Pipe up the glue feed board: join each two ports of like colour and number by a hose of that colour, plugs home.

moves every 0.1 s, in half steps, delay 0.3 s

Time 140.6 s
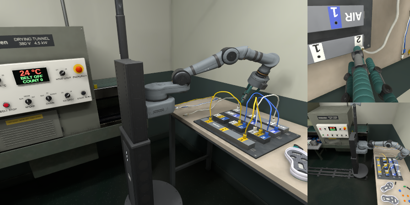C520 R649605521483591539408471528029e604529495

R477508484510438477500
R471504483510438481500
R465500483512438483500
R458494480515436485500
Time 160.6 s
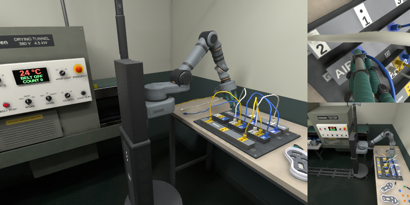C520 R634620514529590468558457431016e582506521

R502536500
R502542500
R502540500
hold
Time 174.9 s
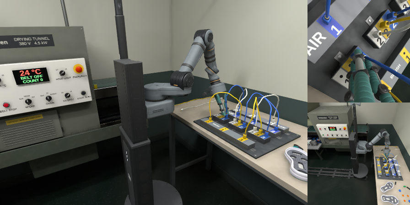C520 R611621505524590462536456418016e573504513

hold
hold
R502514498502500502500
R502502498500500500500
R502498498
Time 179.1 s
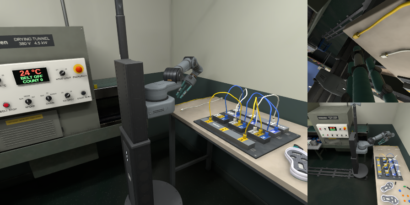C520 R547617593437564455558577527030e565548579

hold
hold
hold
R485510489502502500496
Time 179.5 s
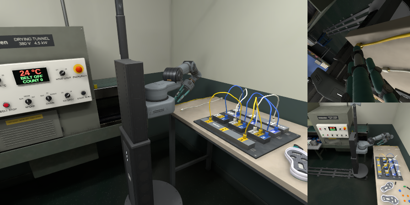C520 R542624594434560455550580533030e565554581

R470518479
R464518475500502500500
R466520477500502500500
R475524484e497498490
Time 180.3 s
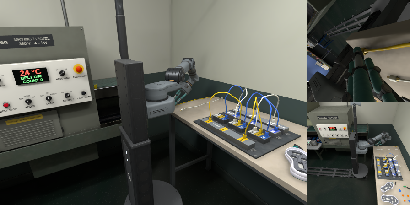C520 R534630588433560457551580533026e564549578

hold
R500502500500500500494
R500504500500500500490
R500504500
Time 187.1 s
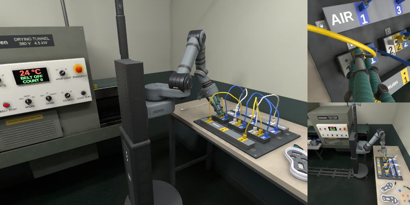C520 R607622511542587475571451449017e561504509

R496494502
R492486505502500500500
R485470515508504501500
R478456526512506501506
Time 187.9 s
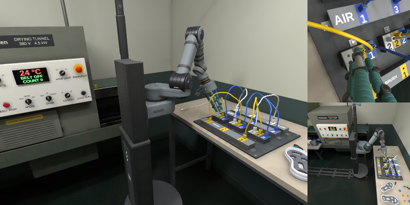C520 R603615514542588479569454445025e556498506

R502546611557520515500
R495528606556512521500
R499512598556512525500
R508508589556516527500
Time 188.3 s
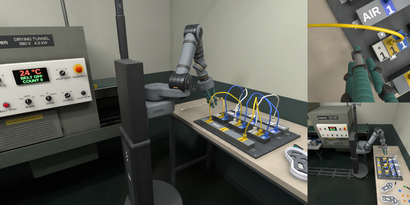C520 R600616534536593504559481422030e555498503

R521510582552520529500
R531510577547524532540
R540502572539524532540
R550490573533522531540
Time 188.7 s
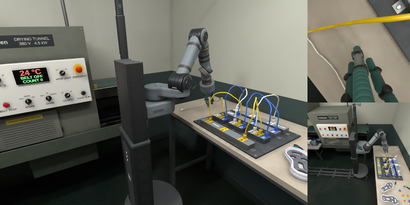C520 R600620555522590538550523416030e564503505

R554480571528522529540
R558474569524522528500
R553482561522520526500
R544496548520516526500
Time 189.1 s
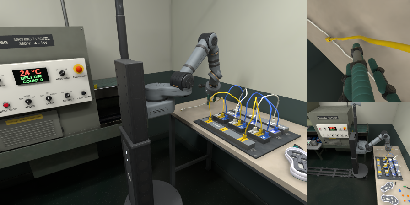C520 R609620571511579560527556421046e579509510

R530506529516512520500
R515512511511508511500
R506508503
R500504500502502500500
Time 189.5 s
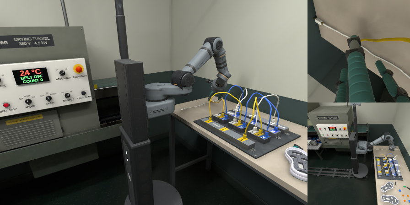C520 R619617584504571571503571429078e589515515

R500500500
hold
hold
R501508512502500500460
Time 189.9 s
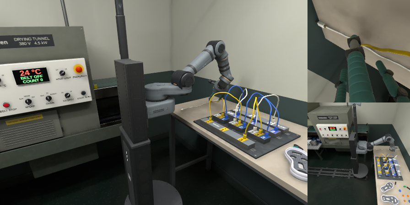C520 R621619586503567574497574433078e592519515

R502514524504500500460
R501518530504500500460e503522514
R502516528502500498460e501524514
R502516526504502498460
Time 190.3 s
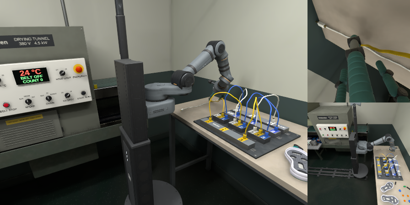C520 R621619586503567574497574433078e592520516

R502516526
R502516528502500500500
R504516528502500500500
R504516528504502500500
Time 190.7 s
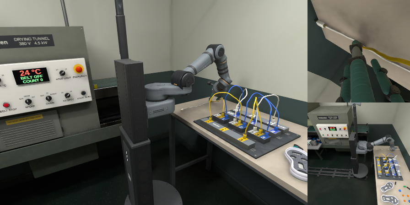C520 R622623593504565576497576435050e593525519

R502518526
R500522520502500498500
R501524514
R501516506
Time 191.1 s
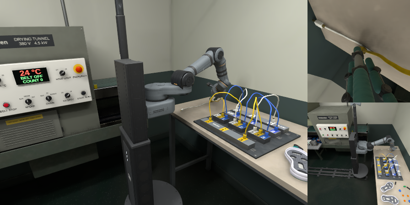C520 R622626599504563577496577437027e594530524

hold
R500502498
hold
hold
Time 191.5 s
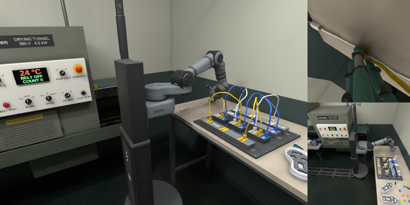C520 R622631602504562578497578438027e594534527

hold
R500502498500500500494
R500504498500500500490
hold
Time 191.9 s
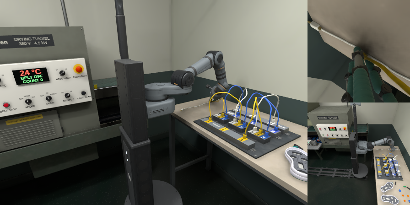C520 R622631602504562578497578438027e594534526

hold
hold
R502498500500500500482
R502486496500502502500
R503470492500506504500
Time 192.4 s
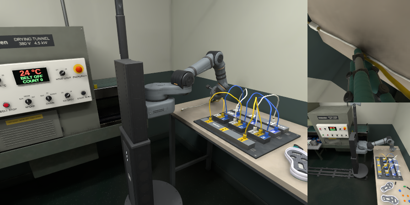C520 R622631602504562578497578438018e595535526

R505446484495512506500
R510422477493518507500
R519402468490526503500
R527392462486532499500
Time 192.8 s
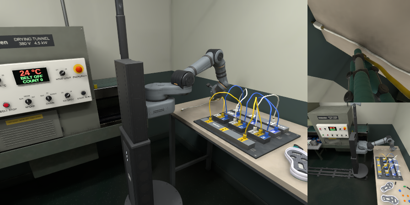C520 R623627600505563578493578438017e594532525

R534388461485536493500
R540388459483538484500
R546388456484542479500
R548388452486544477500
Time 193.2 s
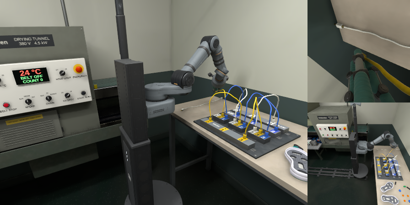C520 R628605593520569570479573435016e584512520

R545392444492546479500e434466456
R540398431498548482500e445478445
R526406410505548490500e449476443
R519414401512550499500
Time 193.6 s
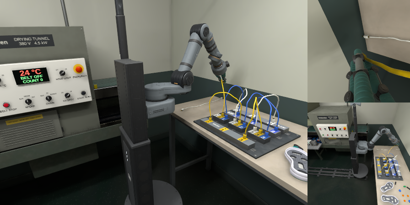C520 R637582583550569552469570436016e567496515

R503432394519548510500
R492448383523548516500
R483462376526548522500
R473474375530546529500
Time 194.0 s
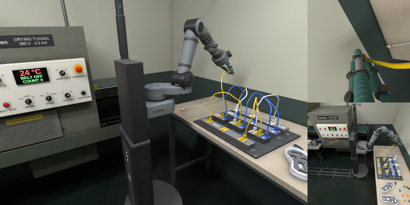C520 R642562564568565534451575455016e555490502

R466484379531546531500
R464490380531544533500
R462492380529546533500
R460496378529548533500
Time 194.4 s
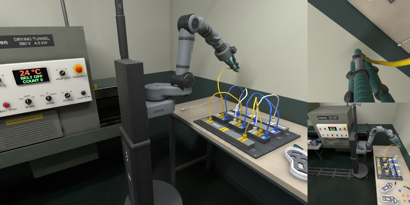C520 R638555537566571525429569491016e545486487

R460500378529550533500
R458504378529552531500
R457508376527552531500e473500460
R453514375527554531500
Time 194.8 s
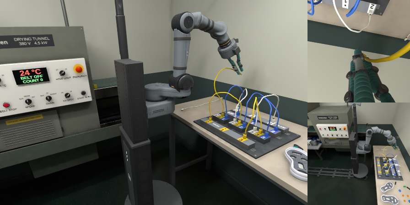C520 R629553512555581521418548531016e536486474

R452518379527554531500
R452522383525554530500
R450526387523554530500
R447532391523554530500
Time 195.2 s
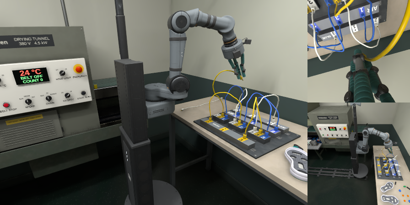C520 R620555486544588520430519569016e529486465

R447544397523556532500
R448556407523556534500
R451574436523552532500
R457594466523546530500e536510459
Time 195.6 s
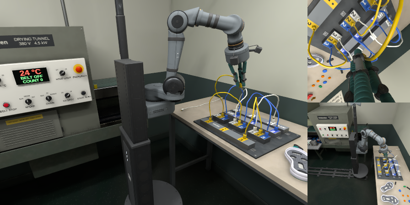C520 R609561462532592522462491592016e528486460

R469608507522532526500e543514466
R482612541521522518500e552516476
R491612555515518513500e560520485
R495608554511520513500
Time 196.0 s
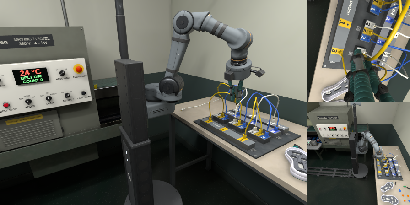C520 R599579450519593530501469595016e534487451

R497592540507520511500
R500576526505520508500
R501552516501516506500
R499532508500510504500
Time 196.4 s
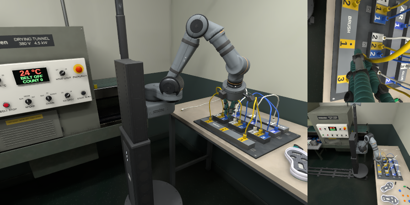C520 R597603461513591539519459589016e547492447

R500514504
hold
hold
hold
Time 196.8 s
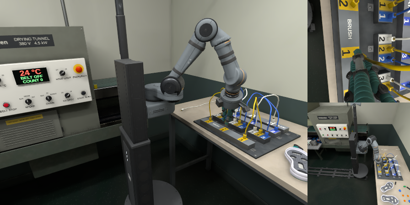C520 R597613464513591539530459586016e556496446

hold
R502510502498500502500
R502520502496500504500
R502522502496500504500
R502520500
R500520500
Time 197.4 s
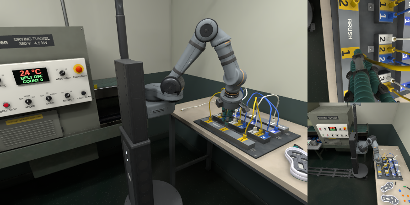C520 R597614464513591539530459586016e558497446

R500520500
R500512500
hold
hold
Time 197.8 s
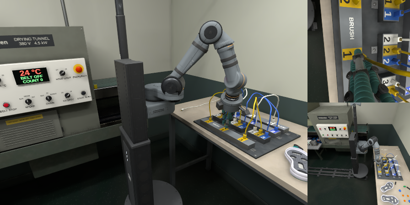C520 R598619464511592537531462587016e562499446

R500518500498500502500
R500530500496500502500
R500532500
R500534500
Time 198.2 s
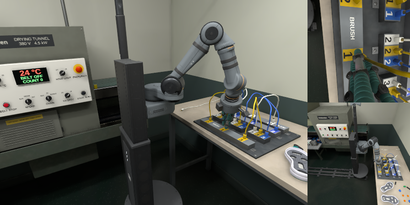C520 R598620464511592537531461587016e562500446

R502534500
hold
hold
R500512500498500502500
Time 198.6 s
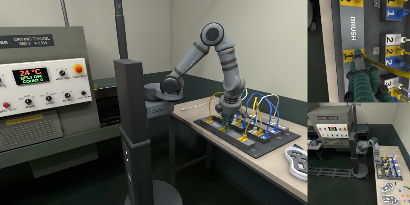C520 R597622465513592537531461587016e564501445

R500500500500500500500
R500496500
hold
hold
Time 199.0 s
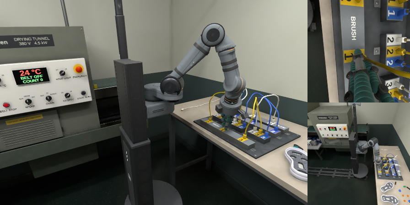C520 R598622465512592538531460586016e564501445

hold
R500496500500502498510
R500496500500502498507
hold
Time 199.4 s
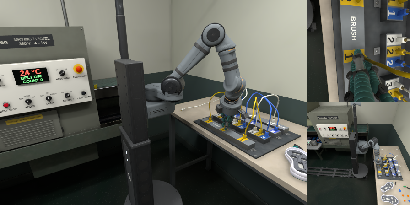C520 R598622465512592538531461586016e564501445

hold
hold
R498496498500496500500
R497488494498494500500
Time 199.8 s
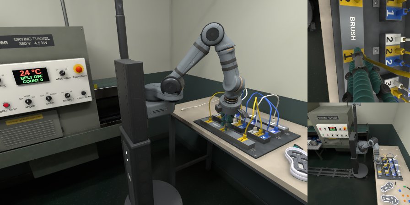C520 R598621465513592538532460586024e563501445

R499472488496488498500
R498454482494482495506
R496432474495474493500
R495412465495466493500
